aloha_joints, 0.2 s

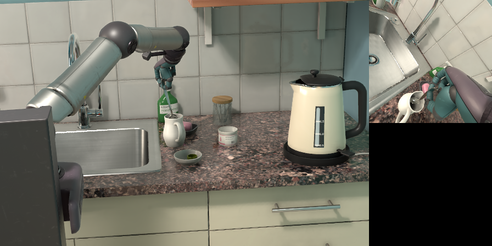R joints 46 61 20 40 18 55 -70, 691 -374 398, 11 -9 -99, 93 35 8, 0, tips 18 37 106, 20 51 108, 7 45 62, -10 43 56, -22 42 50. Torso joints 870. Camera -1260 -211 920, 94 -11 -31, -13 -99 -3
[0.798, 1.066, 0.345, 0.692, 0.317, 0.952, -1.220, 0.00, 0.018, 0.037, 0.106, 0.020, 0.051, 0.108, 0.007, 0.045, 0.062, -0.010, 0.043, 0.056, -0.022, 0.042, 0.050, 0.870]

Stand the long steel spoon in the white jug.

[0.821, 1.067, 0.369, 0.785, 0.332, 0.841, -1.289, 0.00, 0.021, 0.047, 0.101, 0.021, 0.040, 0.100, 0.007, 0.045, 0.062, -0.010, 0.044, 0.055, -0.021, 0.042, 0.050, 0.870]
